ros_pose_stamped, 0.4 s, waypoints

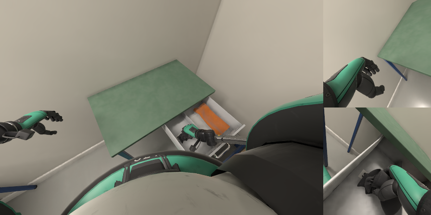R 264 -243 686, 1 -1 -100, 91 41 0, 10, tips 17 35 124, 21 60 125, 4 60 126, -13 58 123, -29 59 110. L 387 400 950, 9 -1 -100, -98 18 -9, 44, tips 15 -17 124, 21 -76 125, 4 -77 125, -12 -77 122, -28 -79 109. Base. Head -14 56. Camera 79 -18 1415, 52 -14 -84, -25 -97 1
right_pose: {position: {x: 0.2645, y: -0.2430, z: 0.6864}, orientation: {x: 0.545, y: 0.838, z: -0.003, w: 0.005}}
right_gripper: {position: 0.0101}
right_thumb: {thumb_x: 0.0167, thumb_y: 0.0349, thumb_z: 0.1237}
right_index: {index_x: 0.0210, index_y: 0.0595, index_z: 0.1255}
right_middle: {middle_x: 0.0042, middle_y: 0.0604, middle_z: 0.1255}
right_ring: {ring_x: -0.0128, ring_y: 0.0576, ring_z: 0.1229}
right_little: {little_x: -0.0292, little_y: 0.0592, little_z: 0.1105}
left_pose: {position: {x: 0.3871, y: 0.4004, z: 0.9496}, orientation: {x: -0.639, y: 0.768, z: -0.033, w: 0.029}}
left_gripper: {position: 0.0439}
left_thumb: {thumb_x: 0.0150, thumb_y: -0.0175, thumb_z: 0.1242}
left_index: {index_x: 0.0208, index_y: -0.0761, index_z: 0.1254}
left_middle: {middle_x: 0.0040, middle_y: -0.0765, middle_z: 0.1254}
left_ring: {ring_x: -0.0122, ring_y: -0.0767, ring_z: 0.1219}
left_little: {little_x: -0.0277, little_y: -0.0789, little_z: 0.1091}
base: {forward: 0.0000, left: 0.0000, turn_left: 0.000}
head: {pan: -0.250, tilt: 0.981}

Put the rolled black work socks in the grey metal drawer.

right_pose: {position: {x: 0.2645, y: -0.2430, z: 0.6864}, orientation: {x: 0.546, y: 0.838, z: -0.003, w: 0.006}}
right_gripper: {position: 0.0630}
right_thumb: {thumb_x: 0.0151, thumb_y: 0.0076, thumb_z: 0.1239}
right_index: {index_x: 0.0209, index_y: 0.0858, index_z: 0.1250}
right_middle: {middle_x: 0.0042, middle_y: 0.0834, middle_z: 0.1255}
right_ring: {ring_x: -0.0122, ring_y: 0.0847, ring_z: 0.1213}
right_little: {little_x: -0.0273, little_y: 0.0865, little_z: 0.1088}
left_pose: {position: {x: 0.3871, y: 0.4003, z: 0.9495}, orientation: {x: -0.640, y: 0.767, z: -0.034, w: 0.030}}
left_gripper: {position: 0.0442}
left_thumb: {thumb_x: 0.0151, thumb_y: -0.0174, thumb_z: 0.1242}
left_index: {index_x: 0.0208, index_y: -0.0767, index_z: 0.1251}
left_middle: {middle_x: 0.0041, middle_y: -0.0767, middle_z: 0.1251}
left_ring: {ring_x: -0.0122, ring_y: -0.0765, ring_z: 0.1219}
left_little: {little_x: -0.0275, little_y: -0.0792, little_z: 0.1091}
base: {forward: -0.0001, left: 0.0003, turn_left: 0.000}
head: {pan: -0.247, tilt: 0.980}
